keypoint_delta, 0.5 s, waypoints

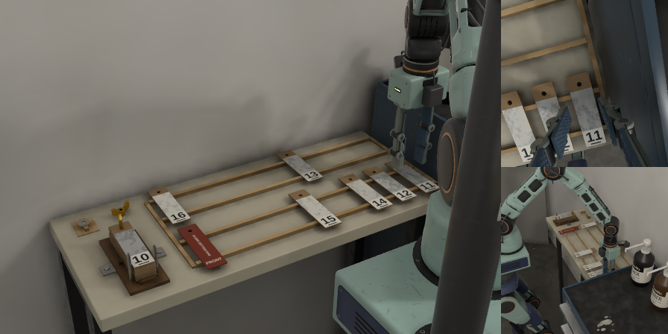R 306 687 1182, 0 100 0, 88 0 48, 44. Base. Camera 738, 0 51 86, 100 1 0

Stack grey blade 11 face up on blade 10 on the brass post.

R501521501500500500500500500 B500500500
